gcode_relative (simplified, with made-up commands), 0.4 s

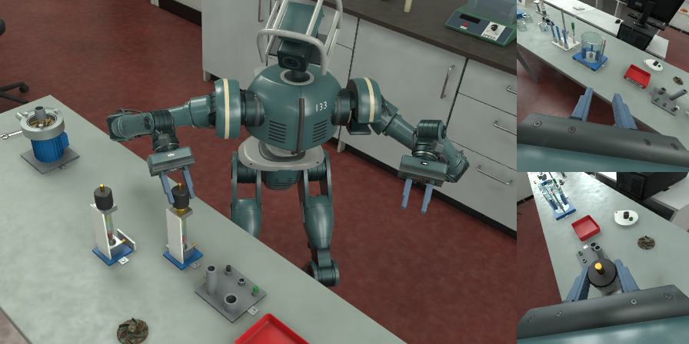R 406 -349 227, 75 26 -61, 33 -95 0, 43. L 521 220 270, 77 -36 -53, -42 -91 -1, 36. Base. Camera 1480 -313 1151, -78 11 -62, 11 99 5

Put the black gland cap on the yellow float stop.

T1 G91 G1 X0.1 Y0.1 Z-13.5 A-0.2 B0.4 C0.0 S33.0
